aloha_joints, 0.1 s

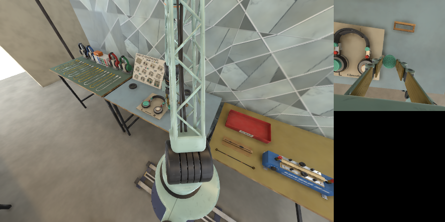R joints 55 36 133 -7 10 42, 338 -456 97, -2 -2 -100, -100 0 2, 52. Torso joints 205. Base. Camera 20 143 792, 34 -57 -75, -86 -52 0
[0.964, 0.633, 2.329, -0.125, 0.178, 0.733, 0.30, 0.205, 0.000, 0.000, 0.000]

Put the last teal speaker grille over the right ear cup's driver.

[0.870, 0.634, 2.311, -0.001, 0.196, 0.703, 0.28, 0.205, 0.000, 0.000, 0.000]
